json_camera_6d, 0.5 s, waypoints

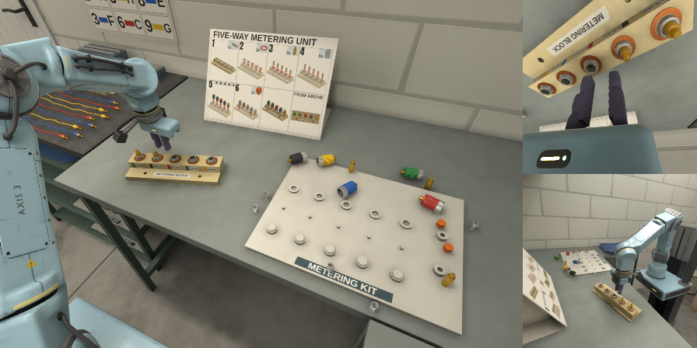R -285 -85 824, 5 70 72, -91 -27 32, 20. Base. Camera 599, -5 -71 -70
{"arm": {"position": [-0.285, -0.085, 0.824], "rotation": [-0.422, 0.664, -0.617, -0.905, -0.274, 0.324], "gripper": 0.020}, "base": [0.000, 0.000, 0.000]}

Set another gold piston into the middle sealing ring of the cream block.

{"arm": {"position": [-0.101, -0.083, 0.795], "rotation": [-0.413, 0.710, -0.571, -0.907, -0.265, 0.326], "gripper": 0.020}, "base": [0.000, 0.000, 0.000]}
